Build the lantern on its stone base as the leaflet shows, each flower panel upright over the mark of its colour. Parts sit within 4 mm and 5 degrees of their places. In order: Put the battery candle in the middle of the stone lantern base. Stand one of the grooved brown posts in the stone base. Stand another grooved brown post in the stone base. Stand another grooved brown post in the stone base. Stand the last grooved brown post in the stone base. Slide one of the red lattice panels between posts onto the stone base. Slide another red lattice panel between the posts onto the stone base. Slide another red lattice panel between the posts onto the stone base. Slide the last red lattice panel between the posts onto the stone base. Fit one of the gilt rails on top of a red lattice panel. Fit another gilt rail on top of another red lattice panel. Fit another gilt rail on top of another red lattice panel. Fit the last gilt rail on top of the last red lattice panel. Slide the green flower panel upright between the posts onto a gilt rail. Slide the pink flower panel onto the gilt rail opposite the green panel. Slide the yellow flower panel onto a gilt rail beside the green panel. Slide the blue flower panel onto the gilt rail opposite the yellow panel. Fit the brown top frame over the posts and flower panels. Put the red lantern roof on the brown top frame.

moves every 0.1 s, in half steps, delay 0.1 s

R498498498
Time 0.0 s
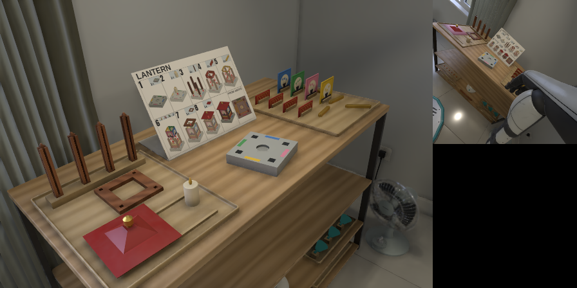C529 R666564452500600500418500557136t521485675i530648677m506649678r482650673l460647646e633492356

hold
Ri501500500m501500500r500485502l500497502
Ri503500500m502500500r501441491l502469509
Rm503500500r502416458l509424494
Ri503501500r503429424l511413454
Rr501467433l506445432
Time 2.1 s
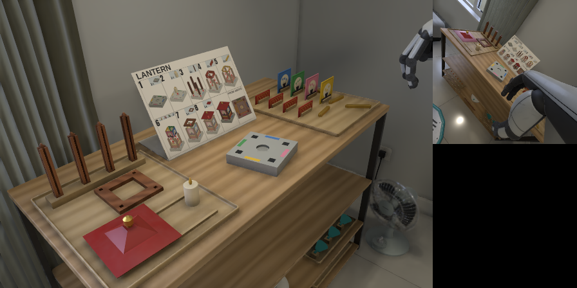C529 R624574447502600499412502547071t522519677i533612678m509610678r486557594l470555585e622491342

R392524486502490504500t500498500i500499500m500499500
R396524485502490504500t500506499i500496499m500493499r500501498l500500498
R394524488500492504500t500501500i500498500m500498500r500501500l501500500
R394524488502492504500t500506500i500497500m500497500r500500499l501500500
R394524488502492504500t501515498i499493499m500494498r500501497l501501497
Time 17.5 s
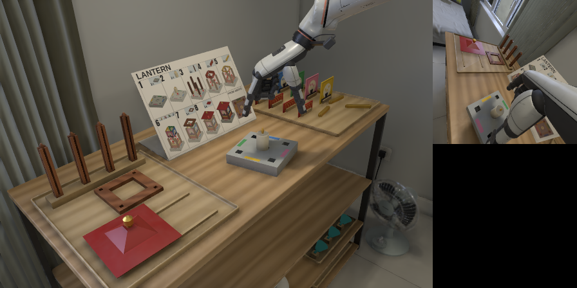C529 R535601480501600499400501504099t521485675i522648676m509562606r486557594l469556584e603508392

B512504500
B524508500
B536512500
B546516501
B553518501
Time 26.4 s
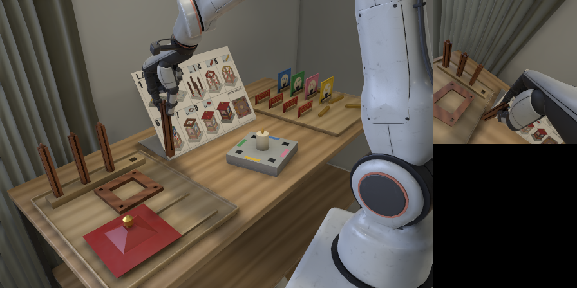C529 R464591472498600502428497570004t521547676i523581678m509564589r486560580l469559572e553493375

R609494480498494498500
R609494484498494498500
R611494488498494496500
R610496490498494496500
R610498496
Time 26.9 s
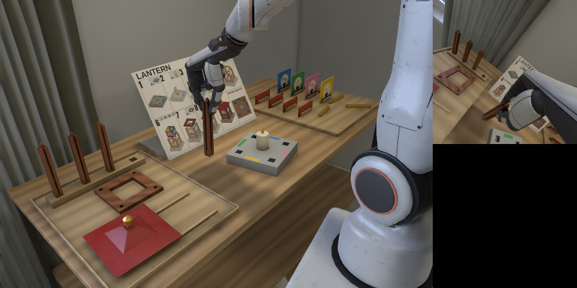C529 R490589468498600502425497566004t521547676i523581678m509564589r486560580l469559572e563491363

R613498502498494498500
R611498510498492498500
R610498518498492496500
R605500528498494496500
R602502539498494496500
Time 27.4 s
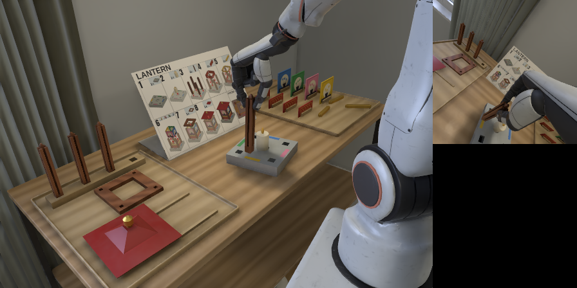C529 R520589470498600502422497562004t521547676i523581678m509564589r486560580l469559572e566491356

R599504549498492496500
R588506560498492498500
R572508564498492498500
R556510561500494496500
R537512551500496496500
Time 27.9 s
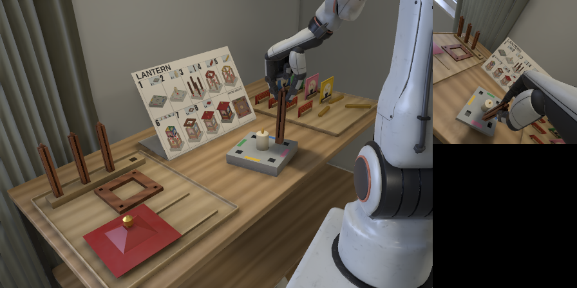C529 R544591485498600501417498556004t521547676i523581678m509564589r486560580l469559572e566492374

R521514534500498498500
R510510519
R505504508
hold
hold
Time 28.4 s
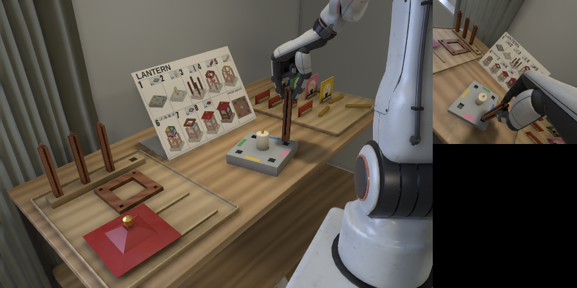C529 R547593491499600500417499555004t521547676i523581678m509564589r486560580l469559572e567493381

R500498498502500500500
hold
R500498498
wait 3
Rt504524492i504479492r499501499
R498500498
